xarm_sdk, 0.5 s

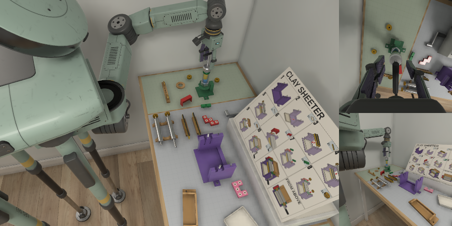R 712 161 195, 0 0 -100, 1 -100 0, 54. Base. Camera 207 -512 877, 26 56 -79, 90 -43 -1
arm.set_servo_cartesian([712.1, 160.8, 195.3, 180.0, 0.3, 0.8])
arm.set_gripper_position(386)
base.move(0.0, 0.0, 0.0)

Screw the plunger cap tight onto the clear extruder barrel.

arm.set_servo_cartesian([705.3, 172.7, 245.0, 180.0, 0.3, 0.8])
